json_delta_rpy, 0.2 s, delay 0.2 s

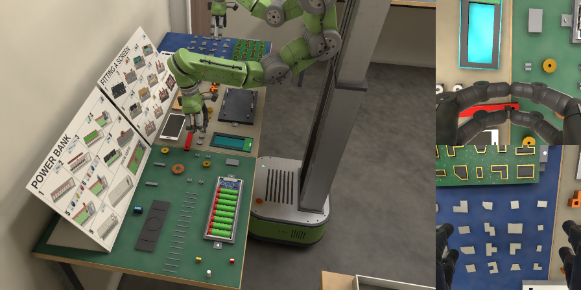R 448 -337 136, 0 0 -100, 0 100 0, 126, tips 18 -74 147, 18 74 147, -18 74 147, -18 -74 147. L 394 338 92, -22 8 -97, 1 100 8, 0, tips 19 8 130, 18 -5 130, -18 -9 132, -18 10 132. Base. Camera 182 1233 899, 12 -71 -69, -98 -18 1

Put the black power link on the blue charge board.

{"right": {"position": {"x": 0.7, "y": 0.0, "z": -0.3}}, "left": {"position": {"x": 0.7, "y": 0.0, "z": -0.3}}, "base": {"forward": -39.1, "left": 41.8, "turn_left": 0.0}}
